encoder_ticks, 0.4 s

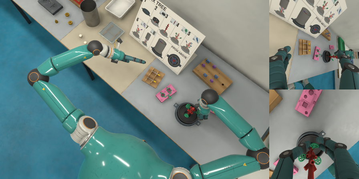R joints 119 76 -78 117 -79 93 35, 454 -219 101, 0 -11 -99, -85 -53 6, 17, tips 0 -18 146, 12 14 146, -12 19 147. L joints 71 99 -30 115 -57 48 -55, 519 210 200, 39 -68 -62, -14 -71 69, 126, tips 0 73 146, 12 -71 147, -12 -72 147. Torso joints 379. Base. Camera 67 -38 1236, 28 16 -95, 46 -89 -1
3397,2916,1155,3378,1153,3111,2445,17,0,-18,146,12,14,146,-12,19,147,2859,3173,1702,3361,1404,2598,1427,126,0,73,146,12,-71,147,-12,-72,147,379,0,0,2048

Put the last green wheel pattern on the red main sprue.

3389,2901,1151,3381,1146,3106,2459,3,0,-13,144,12,14,146,-12,12,145,2859,3173,1702,3362,1404,2598,1428,126,0,73,146,12,-71,147,-12,-72,147,379,0,0,2048
